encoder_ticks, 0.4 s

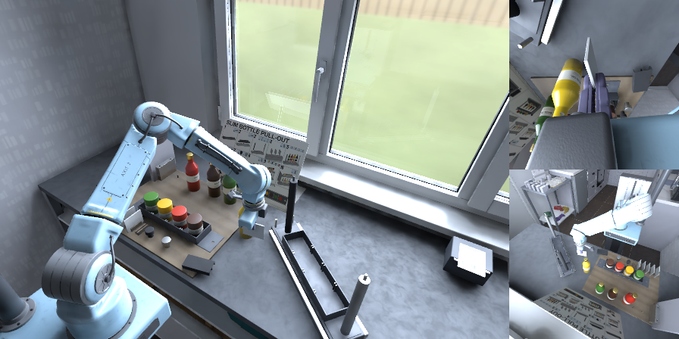R joints -22 59 -64 109 46 69 -14, 520 -162 147, 0 0 -100, -98 -20 0, 2. Torso joints 587. Base. Camera -80 -539 886, 69 43 -58, 54 -84 1
1800,2717,1318,3291,2568,2831,1893,2,587,0,0,2048

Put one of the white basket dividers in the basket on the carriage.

2009,2739,1420,3086,2470,2843,1631,0,588,0,0,2048
